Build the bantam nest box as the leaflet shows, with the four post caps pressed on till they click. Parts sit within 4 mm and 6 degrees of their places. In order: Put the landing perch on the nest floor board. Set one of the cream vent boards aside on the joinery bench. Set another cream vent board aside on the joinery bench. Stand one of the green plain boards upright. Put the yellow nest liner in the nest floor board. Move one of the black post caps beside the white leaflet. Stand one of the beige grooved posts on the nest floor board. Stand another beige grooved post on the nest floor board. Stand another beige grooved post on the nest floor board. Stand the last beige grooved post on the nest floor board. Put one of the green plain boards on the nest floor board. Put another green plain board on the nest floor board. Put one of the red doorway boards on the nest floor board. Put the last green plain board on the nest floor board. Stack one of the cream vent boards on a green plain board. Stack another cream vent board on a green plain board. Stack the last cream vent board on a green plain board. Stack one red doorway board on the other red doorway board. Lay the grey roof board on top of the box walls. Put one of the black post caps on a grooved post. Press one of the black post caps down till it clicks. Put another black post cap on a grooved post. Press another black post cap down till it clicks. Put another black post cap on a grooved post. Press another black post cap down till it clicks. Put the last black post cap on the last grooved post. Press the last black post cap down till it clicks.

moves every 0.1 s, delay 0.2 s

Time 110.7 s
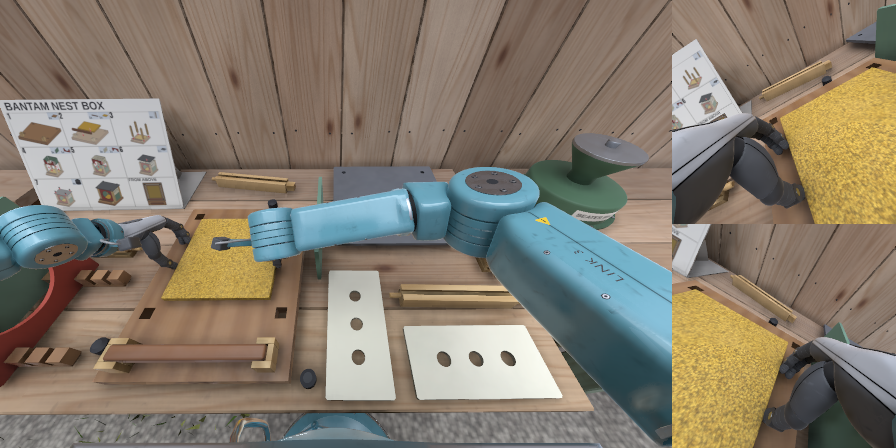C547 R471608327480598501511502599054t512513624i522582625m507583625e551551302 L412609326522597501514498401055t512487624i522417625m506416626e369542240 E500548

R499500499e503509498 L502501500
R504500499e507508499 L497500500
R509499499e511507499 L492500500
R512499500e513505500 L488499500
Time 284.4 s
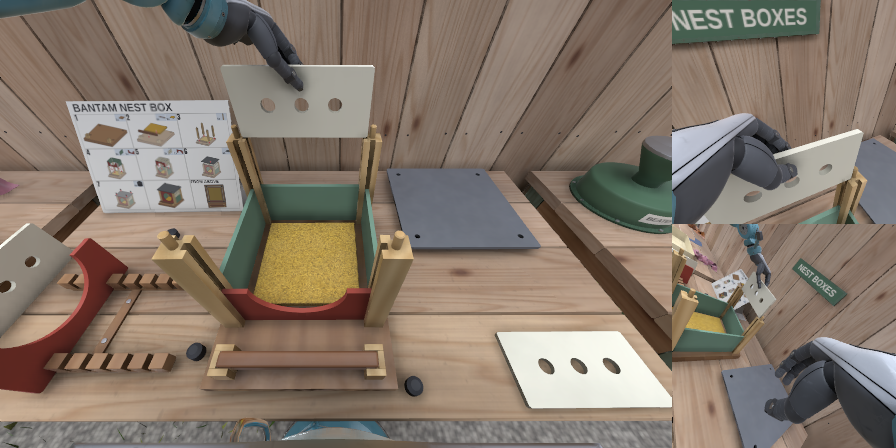C547 R604529300486597520445475580033t515523625i524571626m506571626e639535221 L487529358559581508504507400003t515461623i523442625m506442624e404503283 E500548

L500503500
Lt502480491i498512495e500497498
hold
hold
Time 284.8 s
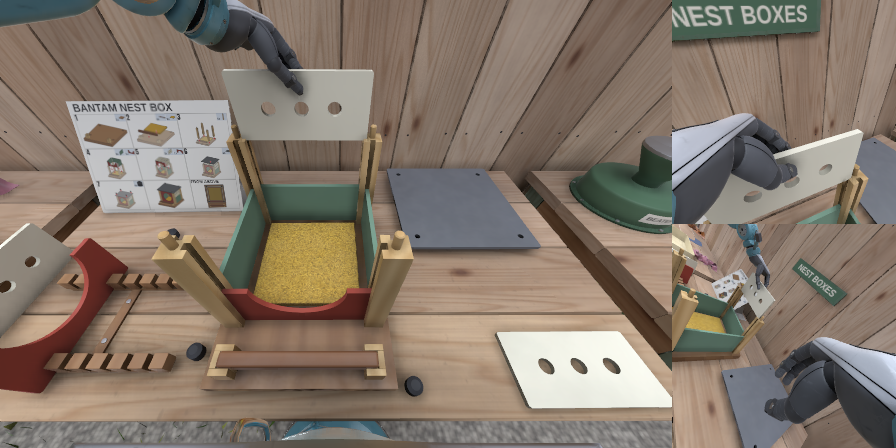C547 R604529300486597520445475580033t515523625i524571626m506571626e639535221 L487531358559581508504507400003t515461623i523442625m506442624e403503283 E500548

hold
hold
L500507500
L500516500
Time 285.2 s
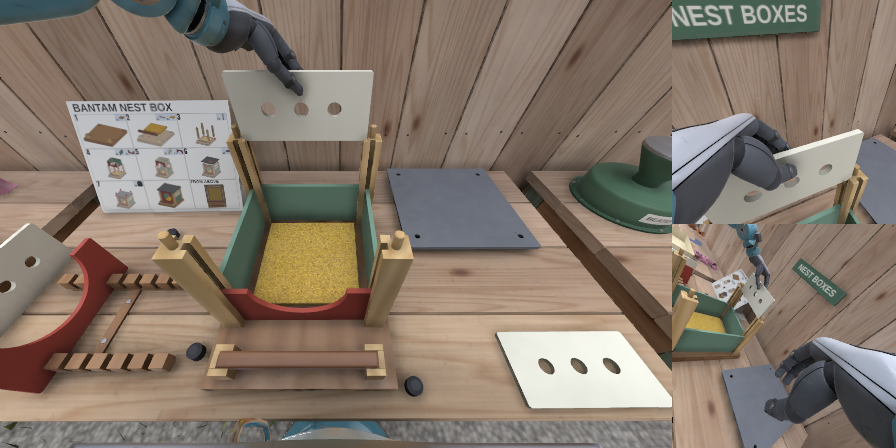C547 R604529300486597520445475580033t515523625i524571626m506571626e639535221 L487531358559581508504507400003t515461623i523443625m506442624e403503283 E500548

L500525500
L500530500
L500534500
L500535501e498510504
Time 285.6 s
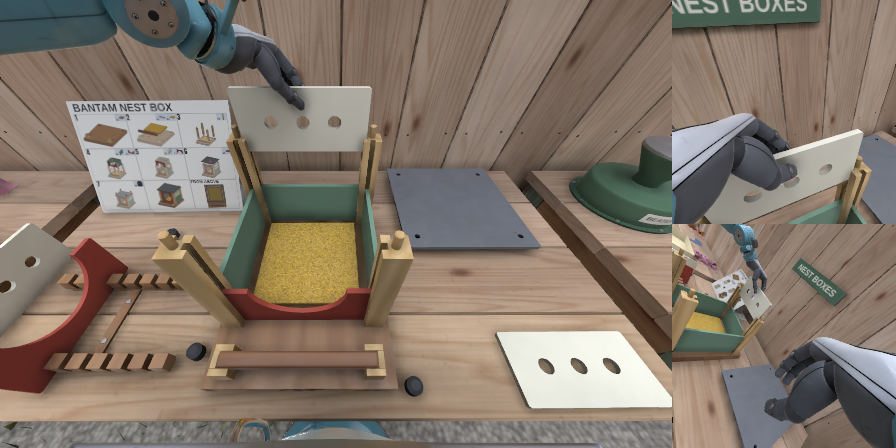C547 R604529300486597520445475580033t515523625i524571626m506571626e639535221 L487538358559581508504507400003t515461623i523443625m506443624e403505283 E500548

L500534501
L500531500
L500524500
L500516500
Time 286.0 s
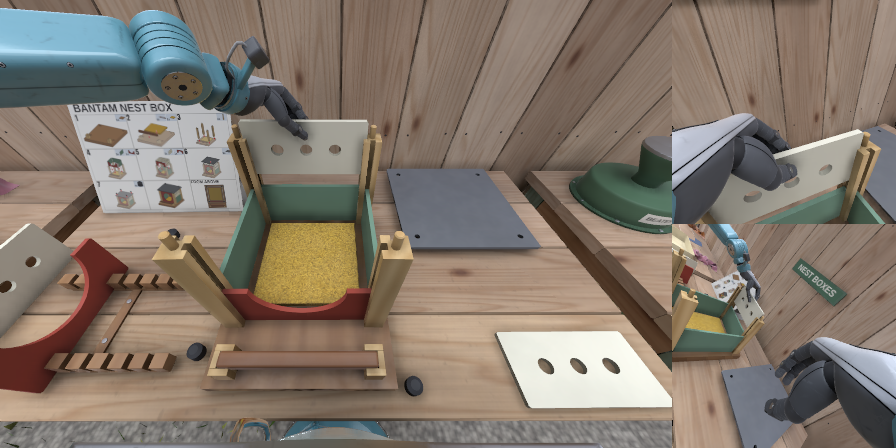C547 R604529300486597520445475580033t515523625i524571626m506571626e639535221 L487553358559581508504507400003t515461623i523443625m506443624e402510285 E500548

L500510500500499500500
L500507500
L500504500
hold
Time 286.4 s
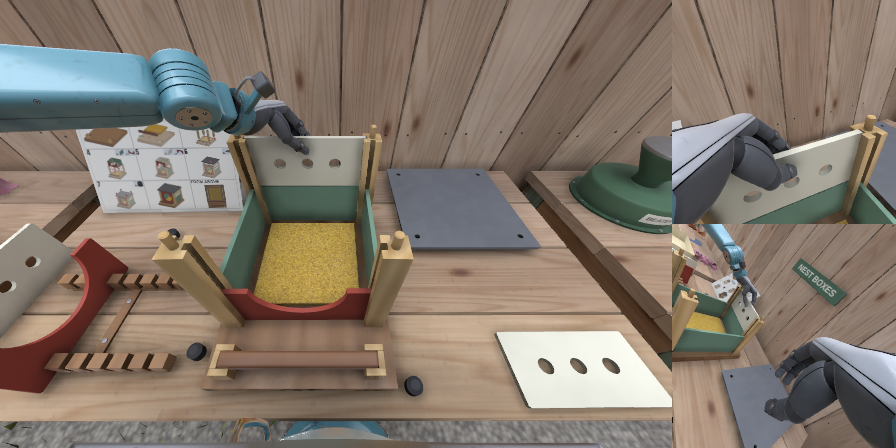C547 R604529300486597520445475580033t515523625i524571626m506571626e639535221 L487560358559581508505507400003t515461623i523443625m506443624e401514287 E500548

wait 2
Lt501490497i499506498m500505498
Lt499500500i500501500m500501500
Lt500501500i500499500m500499500
L500501500t500501500i500498500m500498500
Lt500501500i500498500m500498500
Lt500502500i500497500m500497500
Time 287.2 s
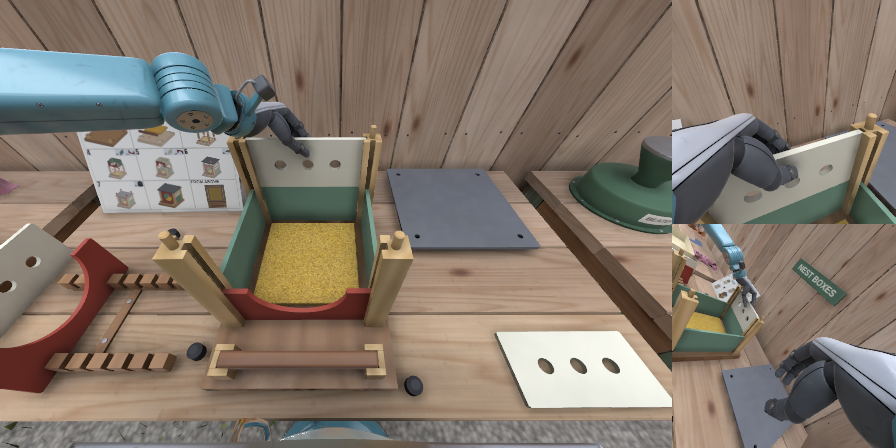C547 R604529300486597520445475580033t515523625i524571626m506571626e639535221 L487560358559581508505507400007t515463624i523441625m506441625e401514287 E500548

Lt500508500i500494500m500494500
Lm500495500
Li501497500
hold
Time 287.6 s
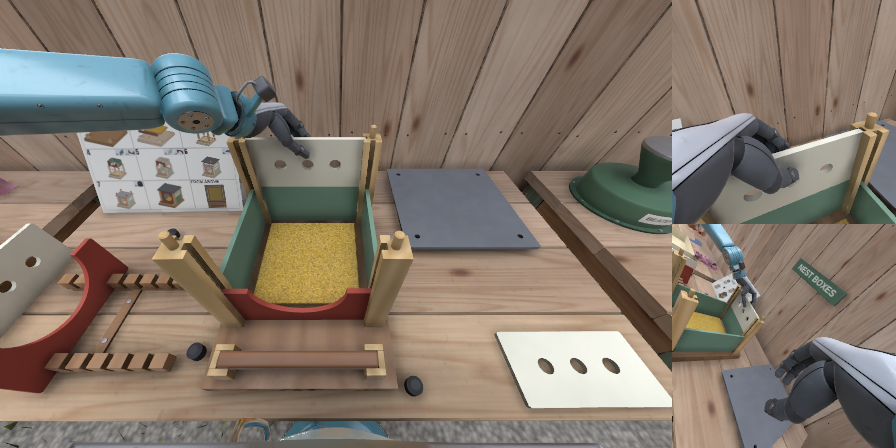C547 R604529300486597520445475580033t515523625i524571626m506571626e639535221 L487561358559581508505507400016t515468624i523437625m506437625e401514287 E500548

L497495499
L490486498
L482476495501501501500i500499500e487489485
L476469491501503503500e484486480
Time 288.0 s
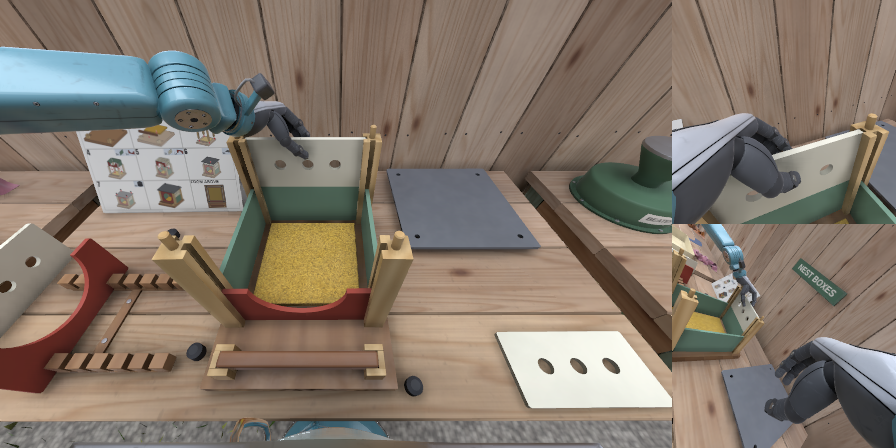C547 R604529300486597520445475580033t515523625i524571626m506571626e639535221 L486559358559581508505507400021t515471624i524435625m506435625e401514287 E500548

L473464485502505505500e481487476
L471462480504506506500e478491473
L468463476505507507500e477494471
L465466474505508508500
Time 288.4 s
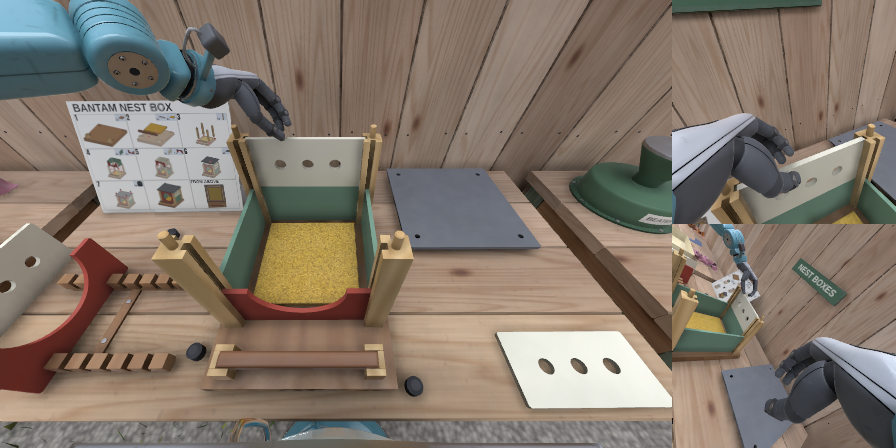C547 R604529300486597520445475580033t515523625i524571626m506571626e639535221 L476546353555583508500510400022t515471624i524434625m506435625e394509279 E500548

L463471472505508509500
L461478470504508509500
L458484469504508508500
L456490468505508508500
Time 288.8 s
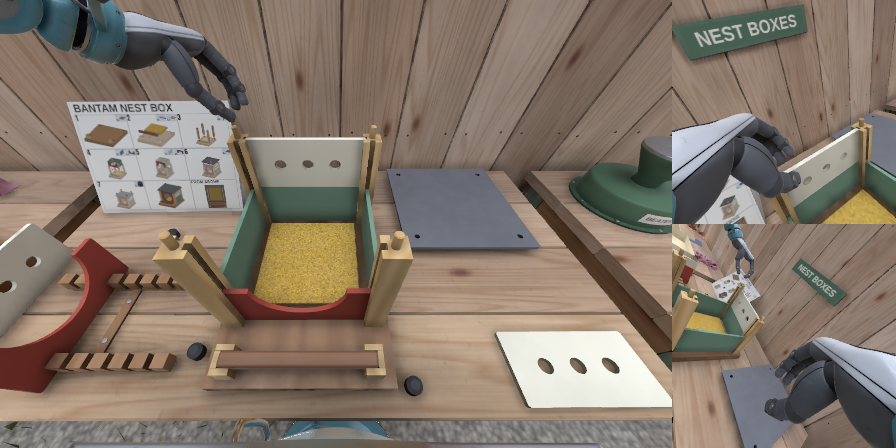C547 R604529300486597520445475580033t515523625i524571626m506571626e639536221 L461533342546588509488517402022t515471624i524434625m506435625e384509266 E500548

L456495467505507508500
L456498467504507508500
L456499468504507509500
L455500468504508509500
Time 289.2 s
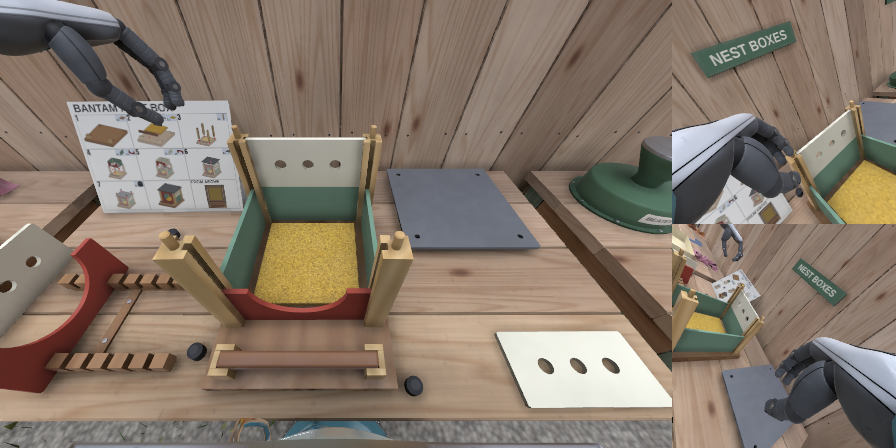C547 R604529300486597520445475580033t515523625i524571626m506571626e639536221 L442529328537592511475522406022t515471624i524434625m506435625e374517252 E500548

L455500467504508509500
L456500466505508509500
L457500467505509510500
L457500468505509511500
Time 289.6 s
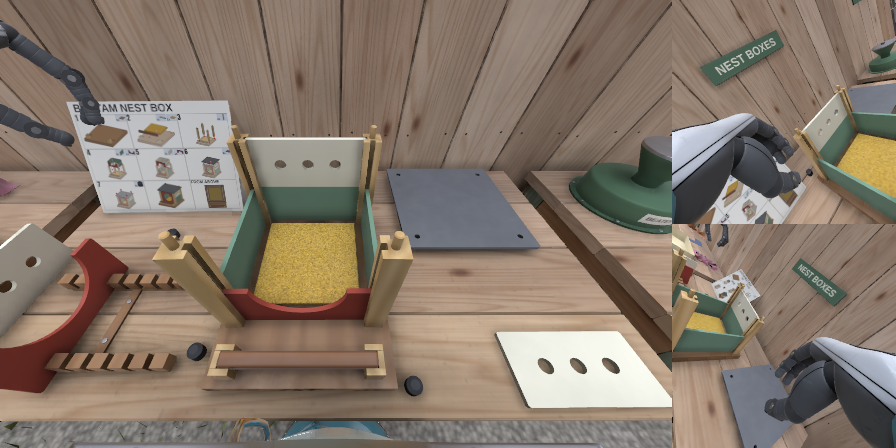C547 R604529300486597520445475580033t515523625i524571626m506571626e639536221 L424529315527595515462524411022t515471624i524434625m506435625e369528238 E500548

L462500473505508510500
L471501479504506507500
L482501487502504505500
L492500495
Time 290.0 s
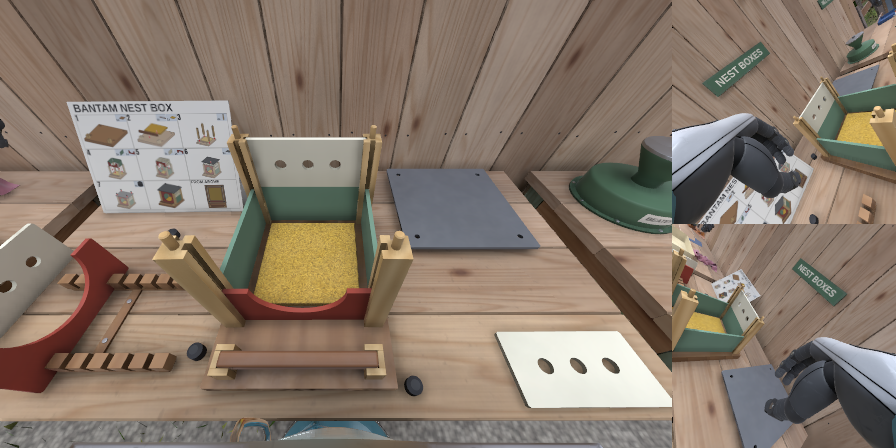C547 R604529300486597520445475580033t515523625i524571626m506571626e639536221 L407529302516597520448526419022t515471624i524434625m506435625e368538228 E500548

hold
hold
L500500500
B499500500
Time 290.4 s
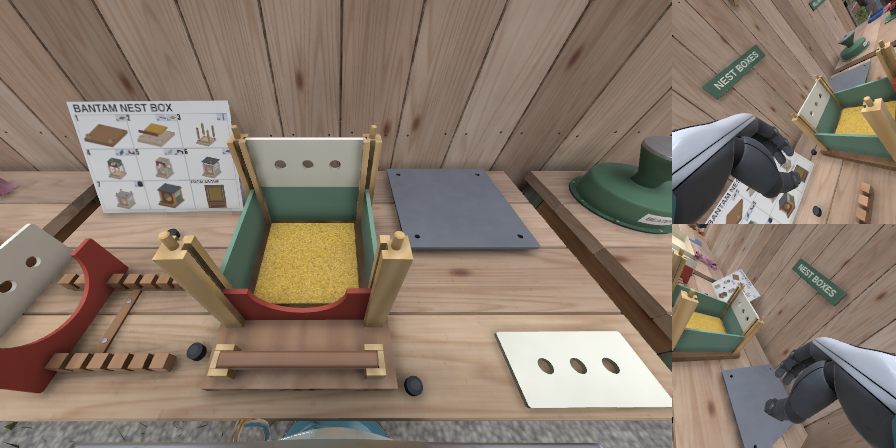C547 R604529300486597520445475580033t515523625i524571626m506571626e639536221 L404529300514597521445525420022t515471624i524434625m506435625e368540226 E500548

B493498500
B481494500
B467489500
B455485500
B447483500
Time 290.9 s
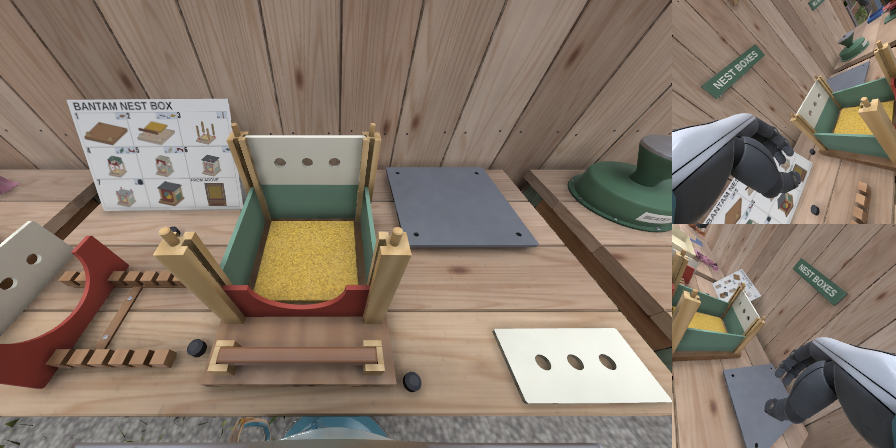C548 R604529300486597520445476580033t515523625i524571626m506571626e640535220 L404529300514597520445524420022t515471624i524434625m506435625e368540225 E500548

L500500499 B443481500
B443481499
B447483499
B455485500
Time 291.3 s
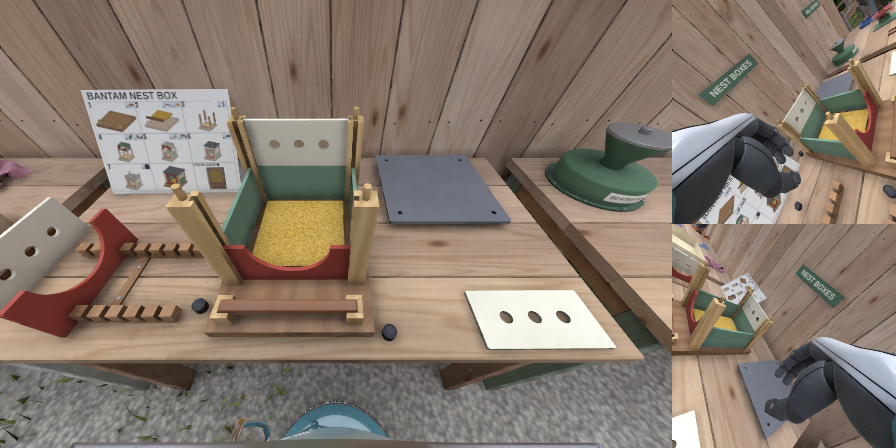C547 R604529300486597520445475580033t515523625i524571626m506571626e639535221 L404529300514597521445525420022t515471624i524434625m506435625e368540226 E500548

B466488500
B478493500
B491497500
hold
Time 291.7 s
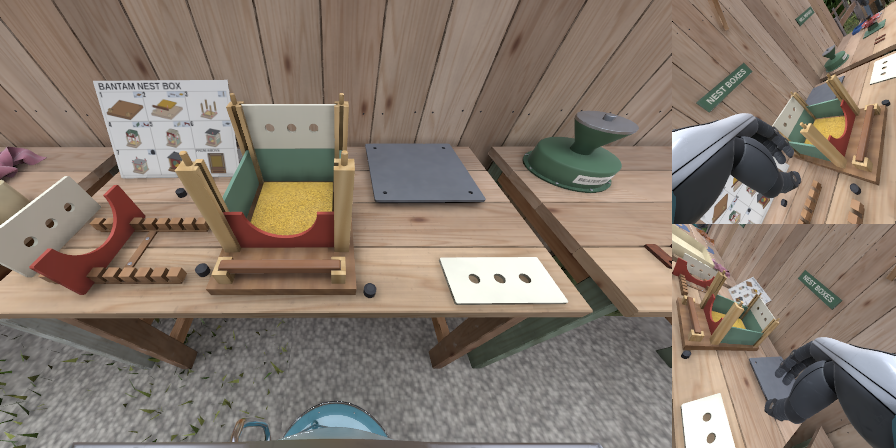C547 R604529300486597520445475580033t515523625i524571626m506571626e639536221 L404529300514597521445525420022t515471624i524434625m506435625e368540226 E500548

hold
hold
hold
hold
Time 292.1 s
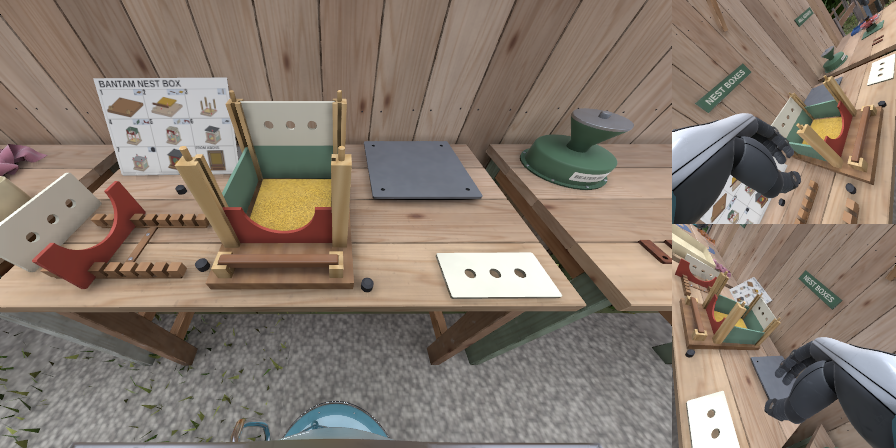C547 R604529300486597520445475580033t515523625i524571626m506571626e639535220 L404529300514597521445525420022t515471624i524434625m506435625e368540225 E500548

hold
R499510504499502500500t500499500i500501500m500501500
R498521508498505499500t500493500i500506500m500507500
R498533513497508499500t500488500i500512500m500512500
